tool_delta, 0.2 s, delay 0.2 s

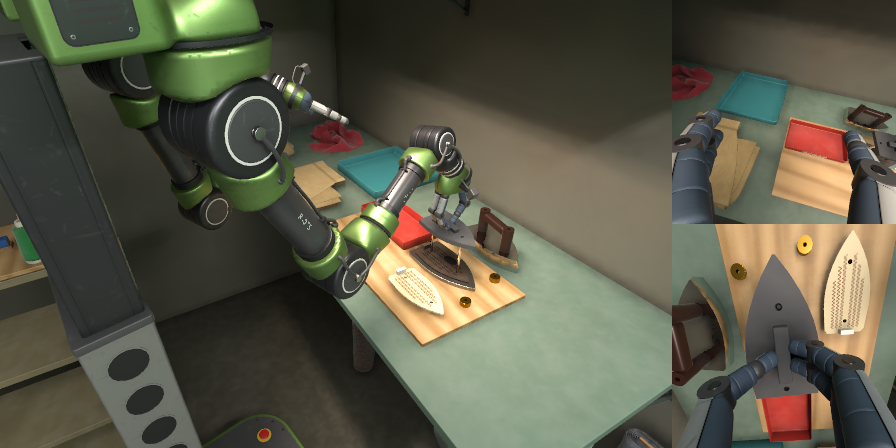R 254 591 896, 0 100 0, -89 0 -46, 10, tips 0 -14 144, 12 12 146, -12 12 146. L -43 387 1140, 65 58 50, 61 -1 -79, 126, tips 0 75 145, 12 -74 147, -12 -74 147. Base. Camera 1646, -2 55 84, 100 4 0

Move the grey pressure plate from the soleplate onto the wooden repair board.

R469526475499500499490t500528484i500478489m500479490 L500500499500500500500 B500500500
